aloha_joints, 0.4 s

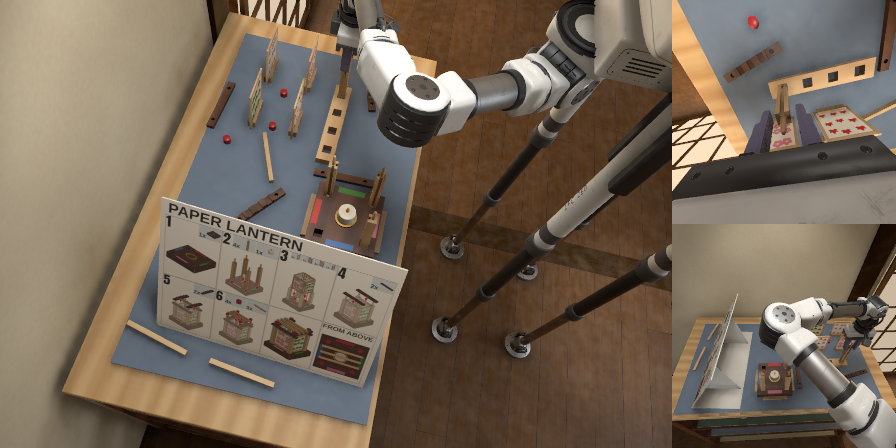R joints -46 102 94 121 -98 -81 -73, 645 -99 954, 0 1 -100, 1 100 1, 32. Torso joints 675. Base. Camera 575 753 1852, 1 -44 -90, -97 -21 10
[-0.808, 1.785, 1.633, 2.109, -1.719, -1.415, -1.275, 0.30, 0.675, 0.000, 0.000, 0.000]

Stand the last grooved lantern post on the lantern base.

[-0.801, 1.764, 1.677, 2.112, -1.678, -1.386, -1.284, 0.30, 0.675, 0.000, 0.000, 0.000]
